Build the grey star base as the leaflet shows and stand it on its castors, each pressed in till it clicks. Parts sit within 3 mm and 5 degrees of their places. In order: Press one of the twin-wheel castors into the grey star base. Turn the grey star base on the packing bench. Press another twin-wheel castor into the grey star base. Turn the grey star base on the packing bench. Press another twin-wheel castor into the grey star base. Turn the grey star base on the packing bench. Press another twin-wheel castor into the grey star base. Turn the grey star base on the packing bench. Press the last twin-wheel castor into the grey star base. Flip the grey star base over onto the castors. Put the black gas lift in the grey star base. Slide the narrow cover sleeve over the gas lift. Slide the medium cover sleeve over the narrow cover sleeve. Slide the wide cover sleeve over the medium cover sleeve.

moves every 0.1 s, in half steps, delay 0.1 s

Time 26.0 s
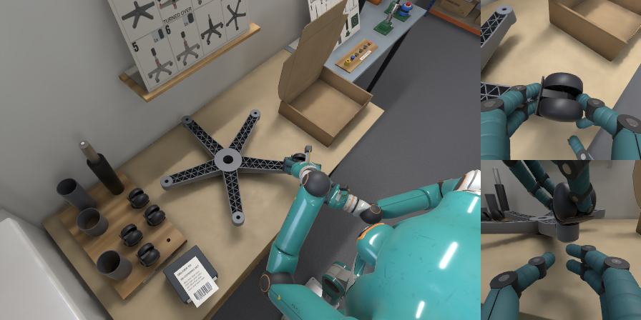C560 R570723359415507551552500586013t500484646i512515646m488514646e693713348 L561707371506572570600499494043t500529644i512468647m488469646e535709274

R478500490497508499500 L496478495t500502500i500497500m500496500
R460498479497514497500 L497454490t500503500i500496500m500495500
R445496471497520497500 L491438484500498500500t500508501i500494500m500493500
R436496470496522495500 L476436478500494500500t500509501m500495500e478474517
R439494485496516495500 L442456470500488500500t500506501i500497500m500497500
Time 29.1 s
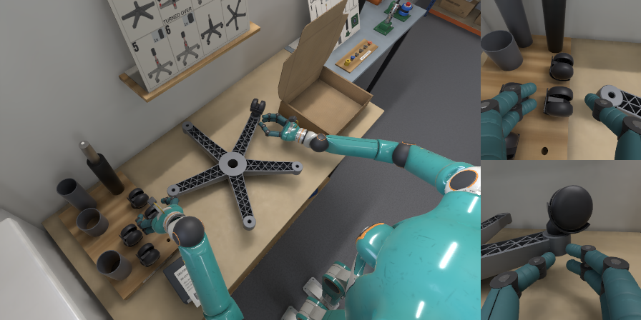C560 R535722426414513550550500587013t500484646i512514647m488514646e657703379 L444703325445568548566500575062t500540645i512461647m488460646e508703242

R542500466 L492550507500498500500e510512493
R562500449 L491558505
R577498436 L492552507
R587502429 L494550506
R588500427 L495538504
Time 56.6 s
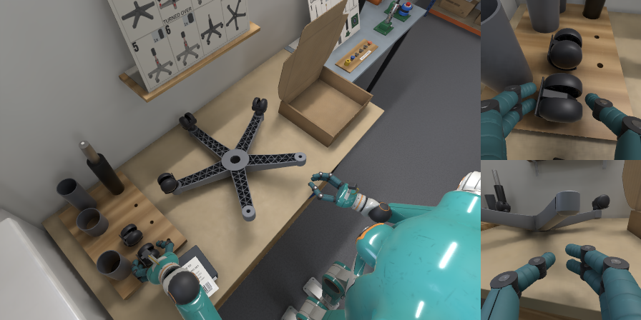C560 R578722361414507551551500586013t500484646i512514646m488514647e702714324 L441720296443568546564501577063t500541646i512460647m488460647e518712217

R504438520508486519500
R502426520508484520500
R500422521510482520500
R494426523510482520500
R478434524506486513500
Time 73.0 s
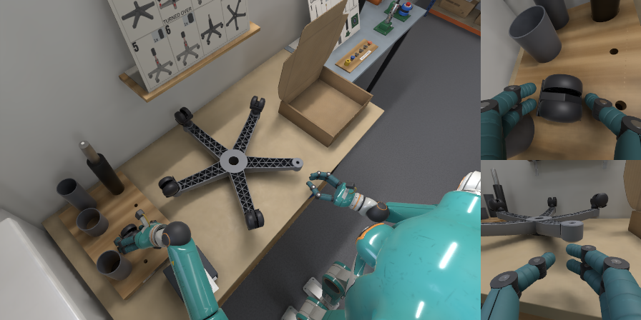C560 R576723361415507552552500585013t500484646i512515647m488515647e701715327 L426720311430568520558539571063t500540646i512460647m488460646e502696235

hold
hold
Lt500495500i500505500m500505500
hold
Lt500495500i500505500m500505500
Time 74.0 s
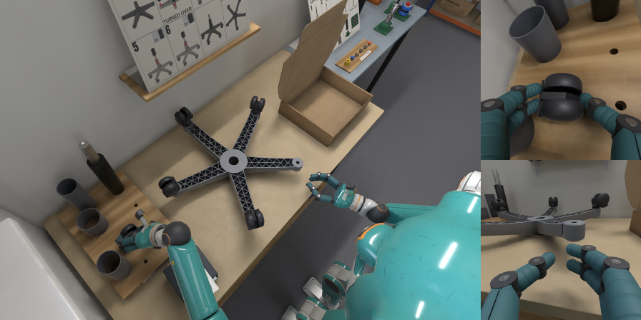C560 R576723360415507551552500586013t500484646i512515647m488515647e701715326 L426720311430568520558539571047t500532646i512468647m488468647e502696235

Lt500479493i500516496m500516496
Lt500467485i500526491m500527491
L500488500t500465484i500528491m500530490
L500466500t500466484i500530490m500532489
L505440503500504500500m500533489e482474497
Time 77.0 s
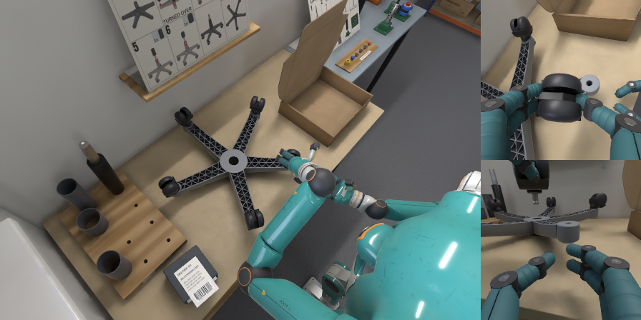C560 R576723364415507552552500586013t500484646i512515647m488515647e701715329 L556694368495571570589534471040t500526644i512470646m488468647e520695279

L561516529502518499500e525502521
L539526517502512499500
L519522507
L506510500
L500502500
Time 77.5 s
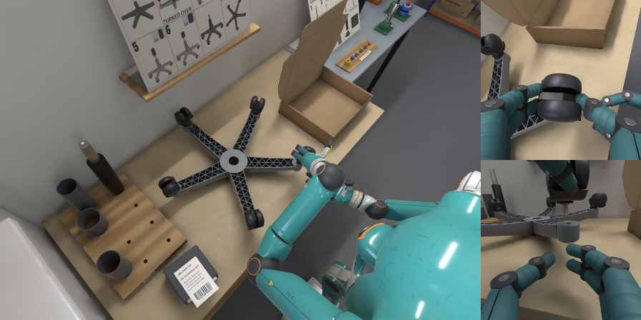C560 R576723364415507551552500586013t500484646i512515647m488515647e701715329 L566699373502571571587534463040t500526644i512470646m488468647e524696282

hold
hold
R493508504499500498500 L501504502503500501500
R484514509499500496500 L501506504503500503500
R483518512497500497500 L501508504503500503500t500469488m500534487
R483518512497500497500 L501508504503500503500
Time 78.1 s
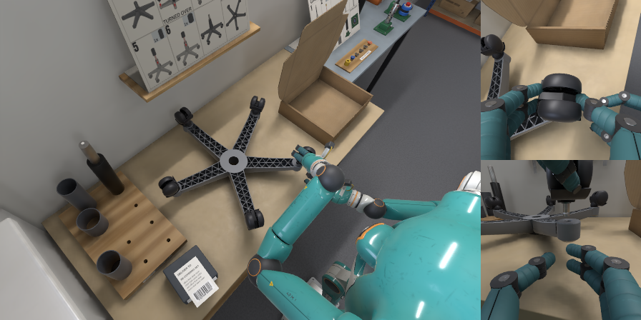C560 R574725365415509551552500586013t500484646i512515647m488515647e699715330 L566700373501570572586536464040t500526644i512470646m488468647e525697281

R483518512499500496500 L501506502503500501500
R481516512499500496500 L500506500
R479512513 L500508500
R475506514 L498512501
R473502515 L500516500
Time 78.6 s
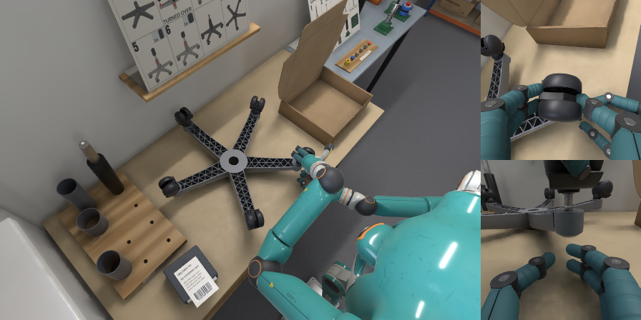C560 R569729368415512551552500586013t500484646i512515647m488515647e694718335 L566702374501568573586537465040t500527644i512470646m488469647e525698280

R475502514 L497518499
R485500511 L499520498
R495498504 L500522500
R500494500 L500524500
R500494500 L497528499
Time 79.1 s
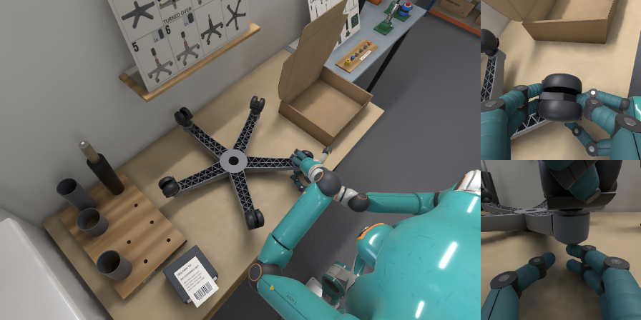C560 R564730371415512551551500586013t500484646i512515647m488515647e689719339 L566707374501568573586537464040t500527644i512471646m488469647e526701278

R498492501500500500500i500499500 L496538499
R498488501 L496544499
L493542498t500466484i500528491m500530490
L491538497
R496490501 L491520497e494496500
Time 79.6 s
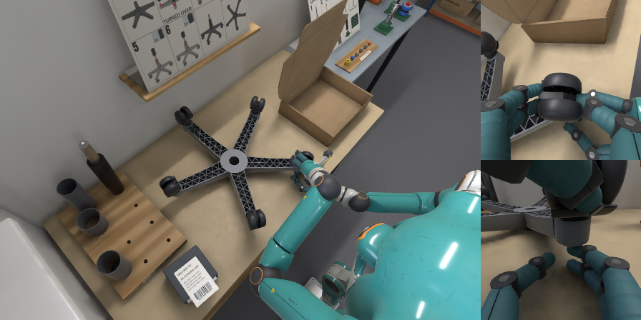C560 R564730371415513551552501586014t500484646i512516647m488515647e689719339 L567709374500565576585540465040t500526644i512470646m488468646e526703276

R500498500i500498499 L489504497
R513502494 L492498500
R528504483 L494492500
R541498470503500501500e539492450 L494492494497496499500
R543488464504500507500 L491492486499492498500
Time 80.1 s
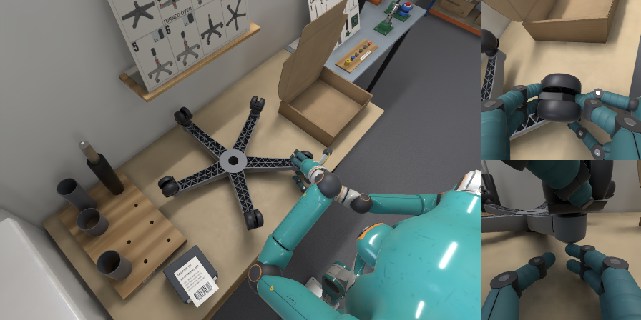C560 R567729369415512551551500586013t500484646i512514646m488515647e691718337 L566707374500568573585538465039t500525643i512469646m488468647e525701278

R531476457504500505500 L490494480499488498500
R516472457i500501501 L488494481499488498500
R506482473 L491498490499490498500
Ri500501500 L496500495t500469486i500530490m500533488
hold
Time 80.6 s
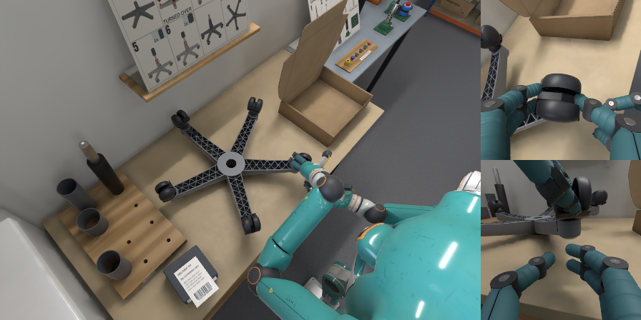C560 R574723360415508551551500586013t500484646i512514647m488515647e699716326 L564705370496568573587538470039t500524643i512469646m488467647e525701276

hold
L502506499t500476491i500523494m500526493
L502512499t500492498i500508499m500509499
Lt500501500i500499500m500499500
Lt500502500i500498500m500498500
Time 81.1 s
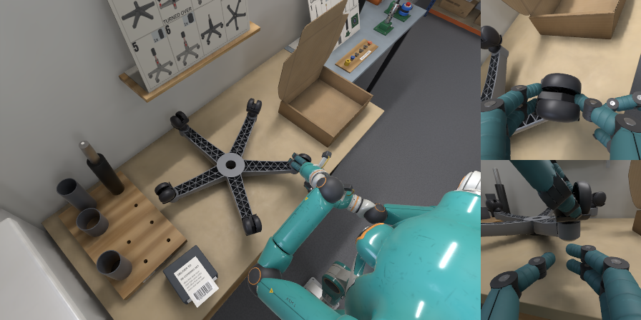C560 R574723359415508551552500586013t500484646i512515646m488515647e699717326 L564707370495568573587539470040t500525643i512469646m488466648e525702276

Lt500502500i500497500m500497500
L500500500499498498500t500503500i500495500m500496500
Lt500512501i500491500m500495499
Lt500515502i500493500m500497499
Lt500513502i500497500
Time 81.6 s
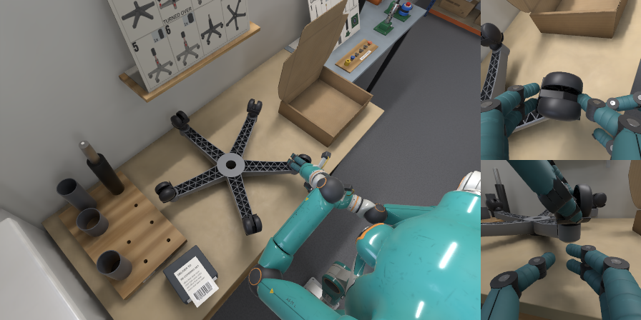C560 R574723359415508551551500586013t500484646i512515646m488515647e699717326 L564707370494568573588538472051t500531644i512464646m488462648e526703276

Lt500504501
R503498501t500496500i500504500m500504500 Lt500499500i500501500
R516486510501496502500t500488500i500512500m500512500 Lt500498500
R529472520501490502500t500480500i500520500m500520500 L500496500
R538464528501488502500t500475499i500525500m500525499 L506476500
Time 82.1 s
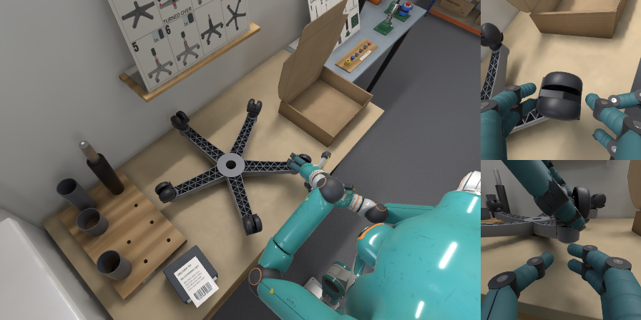C560 R575722360414507550551500586021t500480646i512518647m488518647e700715327 L564707370495568573588537472063t500541645i512460646m488461647e526703276

R541460531501488504500t500474499i500527500m500527499 L513452500e501474529
R537460532499486504500t500478500i500523500m500523500 L518430498e502462541
R533460534499484504500t500486500m500515500 L518414497e507458548
R528458537501482504500 L506414492504496492500e505466536
R527454540501482504500 L487420485508490485500
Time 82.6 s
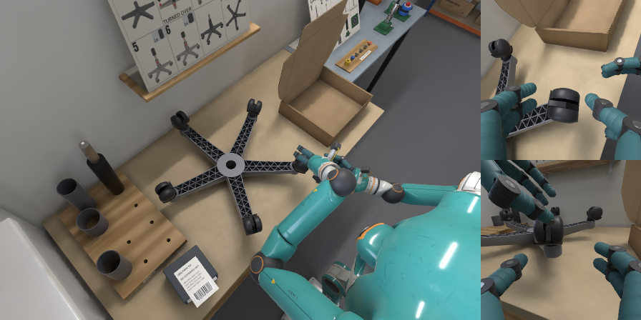C560 R586710369407504537537501593092t500445646i512554647m488554647e715698339 L568690369495568573589537472062t500540645i512461646m488461647e527694285

R522450537501482504500 L459452477514484477500
R519448536501482504500 L434484470520478471500
R518448538500482506500 L421506468523474466500
R517450541500482506500 L418514467523474466500
R516452543502482506500 L418516467523476466500e498558406
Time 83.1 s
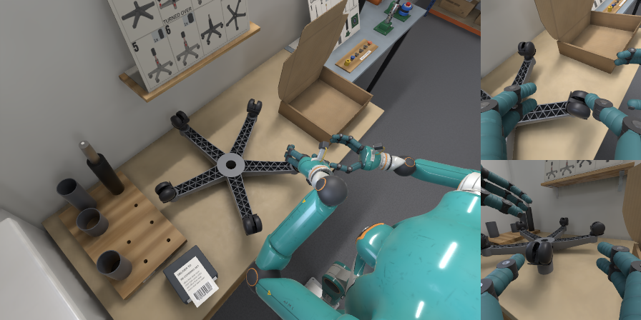C560 R592697378402501521521502598095t500443646i512555647m488555647e719692340 L555681363497558582598518491062t500540645i512461646m488461647e524702275

R515452541502480506500 L418516467523476468500
R515452541499480504500e491494530 L417516467521474466500
R515450541499482504500e488490537 L418516467521474466500
R515450541502482506500e485492538 L418516467523476466500
R515452541502480506500e476504537 L419516469523476468500
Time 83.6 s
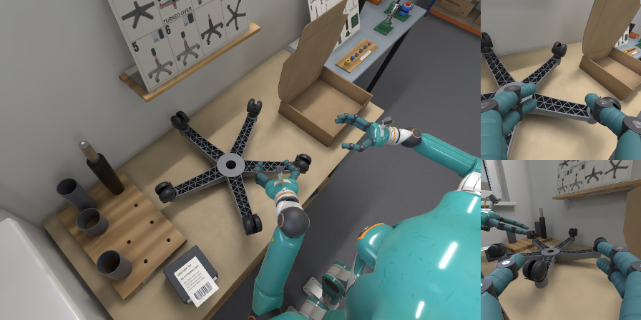C560 R596684390400497502502502600095t500443646i512555647m488555647e716691347 L532685354493541591598484515062t500540645i512461646m488461647e527716251

R515450541501480504500e468512537 L419516469523474468500
R515452541501482504500e464514538 L419518469523474466500
R513460534501484504500e467512535 L421516468521476466500
R510468526499488504500e473506529 L419514469521476466500
R505482515499494503500 L421514468523474466500
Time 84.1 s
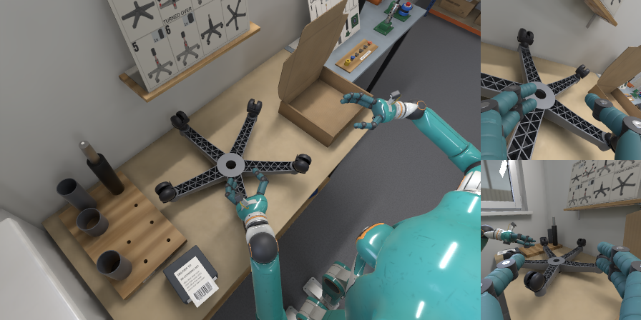C560 R600671400402493484484500599095t500443646i512555647m488555647e708693357 L509689345482525595581449529062t500540645i512461646m488461647e537724236

L421516468523474466500
R500500500500500500500 L424518471522474468500
L425520473522474468500
L431526480523476466500
L440534487523476466500
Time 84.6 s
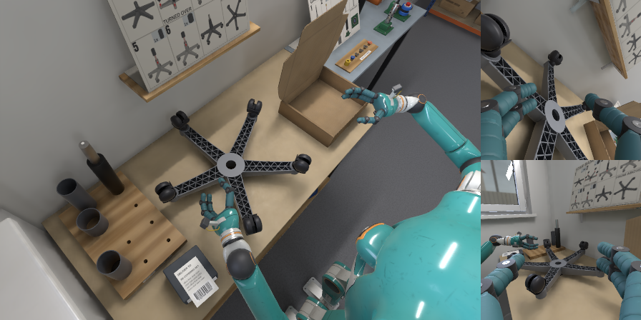C560 R601669402402492481481500598095t500443646i512555647m488555647e707693360 L487693336465513593552421531062t500540645i512461646m488461647e547728235

L450546501521474466500
L464556511521474466500
L477566520518478471500
L488572521514482477500e539500525
L493564513508488487500e523502506
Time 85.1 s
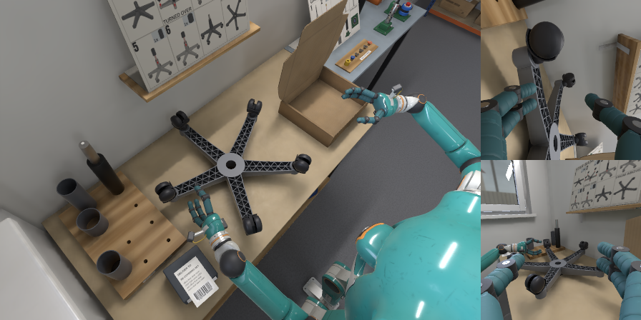C560 R601669402402492481481500598095t500443646i512555647m488555647e707693359 L474707337449509586518404521062t500540645i512461646m488461647e559729245

L499546503e508502491
L500526500e502502493
hold
hold
hold
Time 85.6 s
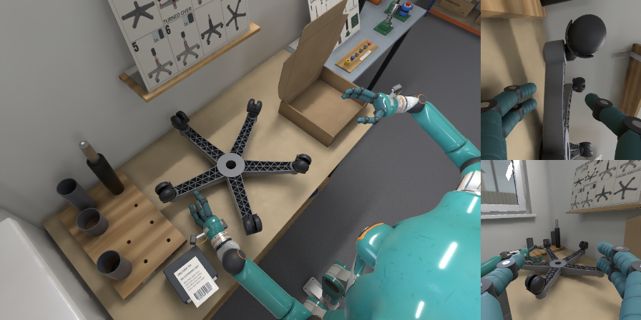C560 R601669402402492481481500598095t500443646i512555647m488555647e707693359 L473718339445509583512402518062t500540645i512461646m488461647e562729244

hold
L488504516
L478508532500502500500
L473508540
L473508540
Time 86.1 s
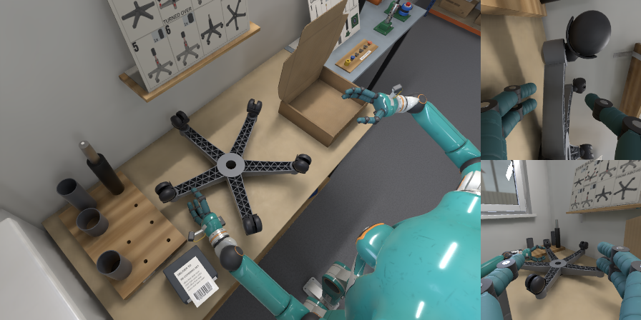C560 R601669402402491481481500598095t500443646i512555647m488555647e707693359 L471718342446508584512402518062t500540645i512461646m488461647e559728247

L475506535
L480506529
L488504516
hold
hold
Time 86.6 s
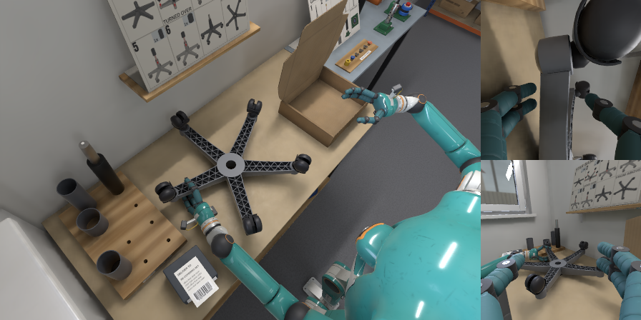C560 R601669402402492481481500598095t500443646i512555647m488555647e707693360 L465720351446508584512402518062t500540645i512461646m488461647e552726252

hold
Lt500496500i500504500m500504500
Lt500495500i500505500m500505500
Lt500495500i500505500m500505500
Lt500495500i500505500m500505500
Lt500495500i500505500m500505500
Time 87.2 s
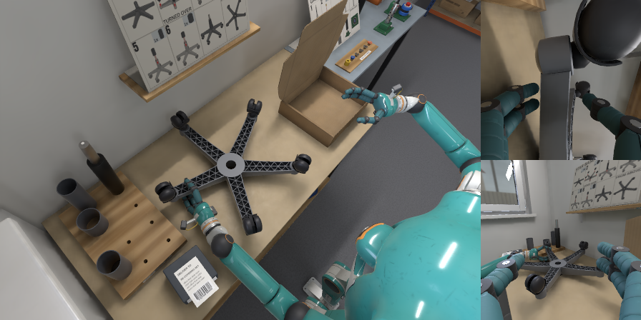C560 R601669402402492481481500598095t500443646i512555647m488555647e707693359 L465720351446509584512402518053t500536645i512465646m488465647e552726252

Lt500495500i500505500m500505500
Lt500495500i500505500m500505500
Lt500495500i500505500m500501500
Lt500495500i500499500
Lt500495500i500499500
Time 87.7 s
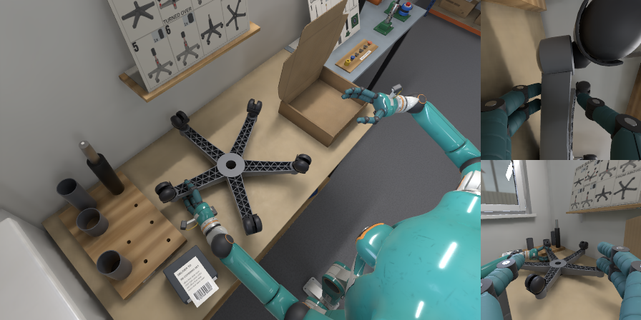C560 R601669402402492481481500598095t500443646i512555647m488555647e707693359 L465720350446509584512402518042t500529645i512470647m488469647e552726252

Lt500495500
Lt500495500
Lt500495500
Lt500495500
Lt500495500
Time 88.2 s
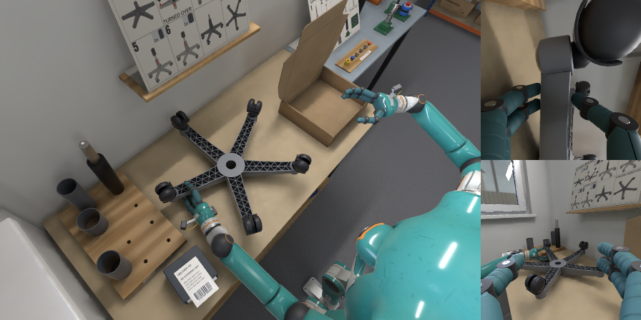C560 R601669402402492481481500598095t500443646i512555647m488555647e707693359 L465720350446509584512402518035t500521645i512469647m488468647e552726252

Lt500495500
Lt500499500i500501500m500502500
Lt500487494i500512497m500513497
Lt500475487i500523494m500524493
Lt500467480i500530490m500531489
L502496499
L503482495494500508500i500529490
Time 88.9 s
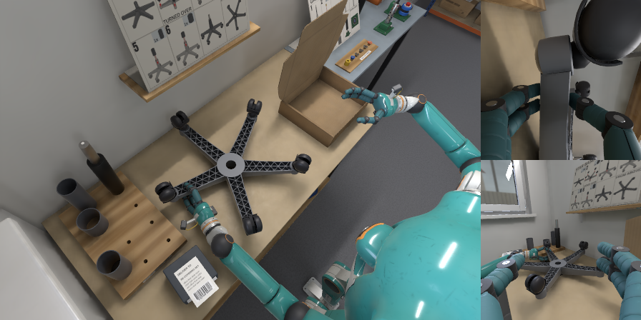C560 R601669402402492481481500598095t500443646i512555647m488555647e707693359 L465720350446509584512402518028t500515644i512471646m488470646e552726253

L505466488490500516500
L504450478486500523500
L504440472482500529500
L506430471482500531500e493502485
L506424471484500528500
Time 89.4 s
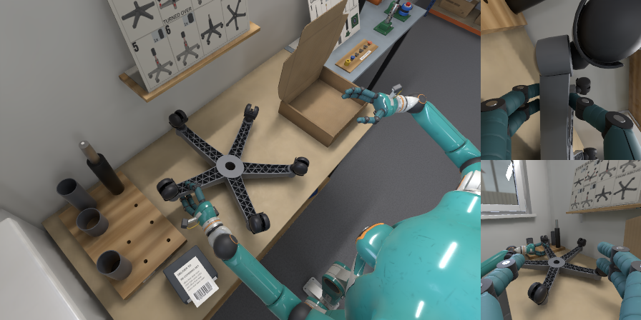C560 R601669402402491481481500598095t500443646i512555647m488555647e707693359 L466708346444509583529409530028t500515644i512471646m488470646e554726252

L507414469483500526500
L509396468484500530500
L508396466482498531500
L510398464482498531500e458490492
L510404464482498531500e450488488
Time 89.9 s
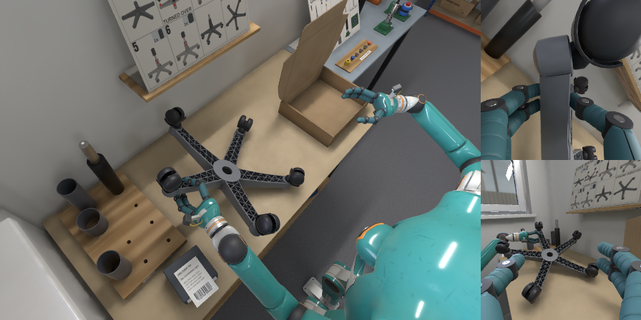C560 R601669402402491481481500598095t500443646i512555647m488555647e707693360 L468684337440508580550426545028t500516644i512471646m488470646e550725252

L508410464482498529500e449486491
L509420468483498526500e450484495
L508432472485498526500e454484493
L507444477486498521500e458486494
L506452479489498518500
